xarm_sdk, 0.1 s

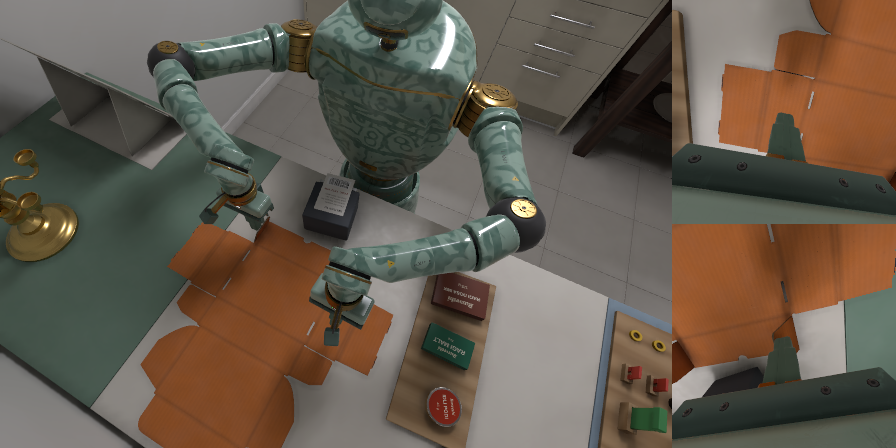R 537 -132 83, 3 6 -100, 1 -100 -6, 0. L 648 145 86, 18 -1 -98, 0 -100 1, 0. Base. Camera 792 213 803, -42 -21 -88, -47 88 1
right.set_servo_cartesian([537.4, -132.3, 83.2, -176.3, -1.9, 0.2])
right.set_gripper_position(0)
left.set_servo_cartesian([648.0, 145.0, 85.9, 179.4, -10.6, -0.2])
left.set_gripper_position(0)
base.move(0.0, 0.0, 0.0)

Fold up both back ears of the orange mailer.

right.set_servo_cartesian([580.5, -156.7, 92.5, -177.8, -5.2, 0.3])
right.set_gripper_position(14)
left.set_servo_cartesian([692.9, 172.3, 75.0, 180.0, -13.5, 0.2])
left.set_gripper_position(2)
base.move(0.1, 0.0, 0.0)
